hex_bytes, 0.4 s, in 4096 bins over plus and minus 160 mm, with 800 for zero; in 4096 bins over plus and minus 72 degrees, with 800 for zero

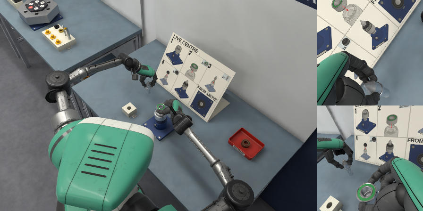R 12 1000 780, -67 61 42, 55 2 84, 22, tips 15 22 124, 14 72 125, 6 45 63, -10 42 56, -22 42 51. L -56 1065 983, -1 100 1, -95 0 -31, 18, tips 14 -29 124, 23 -62 125, 6 -62 125, -10 -43 56, -22 -42 51. Base. Camera 1170, 0 78 62, 100 0 0

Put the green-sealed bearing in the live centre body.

7A880E87E800800800EF380080080080080080080080080080680E7F1800800800800800800800800800F91800800800800800800800800800800800800800800800800800800
